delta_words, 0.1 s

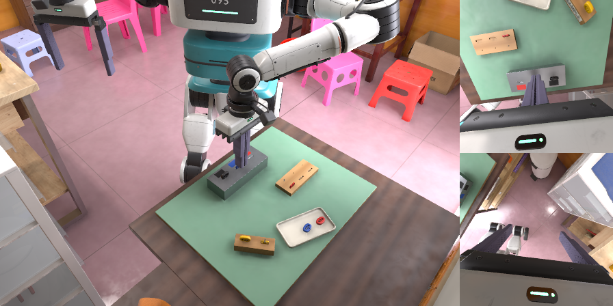R -366 458 772, 0 100 0, -98 0 19, 128. L 26 646 622, 0 100 0, -70 0 -72, 1. Base. Camera 728, 0 70 71, 100 0 0

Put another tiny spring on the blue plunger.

L down 4 open 2
